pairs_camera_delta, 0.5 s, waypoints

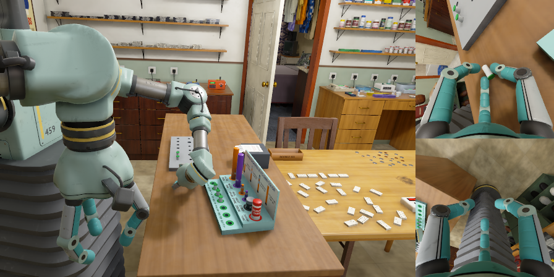R -149 142 404, -4 92 38, -99 3 -16, 43, tips 0 -29 147, 26 15 147, -25 15 146. L -104 161 1117, -35 25 90, 89 38 24, 22, tips 0 20 146, 15 -9 146, -17 -9 145. Base. Camera 592, 4 -93 -37

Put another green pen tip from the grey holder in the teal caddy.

R: position x=+0 y=+0 z=+0 rotation rx=-0.1 ry=+0.0 rz=+0.0 grip=+1 thumb thumb_x=+0 thumb_y=+0 thumb_z=+0 index index_x=+0 index_y=+0 index_z=+0 middle middle_x=+0 middle_y=+0 middle_z=+0 | L: position x=+0 y=+3 z=+1 rotation rx=-0.1 ry=+0.1 rz=+0.0 grip=+3 thumb thumb_x=+0 thumb_y=+1 thumb_z=+1 index index_x=+2 index_y=-1 index_z=+1 middle middle_x=-1 middle_y=-1 middle_z=+1 | base forward=+0 left=+0 turn_left=+0.0
